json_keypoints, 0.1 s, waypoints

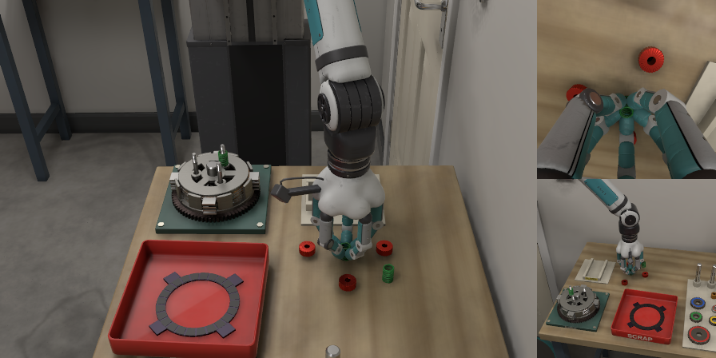R 625 212 879, 0 0 -100, -75 66 0, 12, tips 0 -14 147, 14 -4 147, 8 11 147, -8 11 147, -13 -5 147. Base. Camera 1372 173 1562, -80 -8 -59, -7 100 -5
{"arm": {"points": [624.9, 212.1, 999.4, 636.5, 201.4, 879.4, 612.7, 222.3, 879.4], "thumb": [0.0, -14.3, 146.6], "index": [13.8, -4.5, 146.5], "middle": [8.1, 11.2, 146.8], "ring": [-7.8, 11.0, 146.5], "little": [-13.0, -4.6, 146.5]}, "base": [0.0, 0.0, 0.000]}

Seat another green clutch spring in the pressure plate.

{"arm": {"points": [624.9, 211.8, 1010.6, 632.2, 205.0, 890.6, 617.1, 218.3, 890.6], "thumb": [0.0, -2.9, 140.1], "index": [-1.5, 0.3, 137.0], "middle": [-1.5, -2.0, 136.7], "ring": [1.4, -2.1, 137.1], "little": [1.2, 0.3, 137.2]}, "base": [0.4, -0.3, 0.000]}
